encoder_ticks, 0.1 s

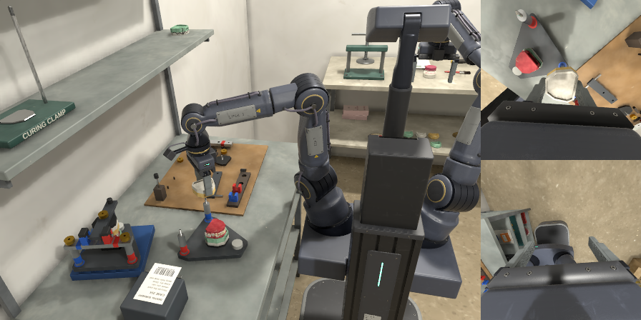R joints -25 19 7 55 -22 115 24, 418 -153 311, 0 0 -100, 0 -100 0, 110. L joints 50 -21 -59 88 -11 84 22, -125 515 155, 0 0 -100, 74 67 0, 56. Torso joints 354. Base. Camera -953 124 799, 81 26 -53, 27 -96 -7
1769,2264,2132,2676,1803,3361,2322,110,2615,1812,1379,3050,1924,2999,2294,56,354,0,0,2048

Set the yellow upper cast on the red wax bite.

1769,2264,2132,2676,1804,3361,2321,110,2674,1821,1332,3051,1956,2995,2397,51,354,0,0,2048
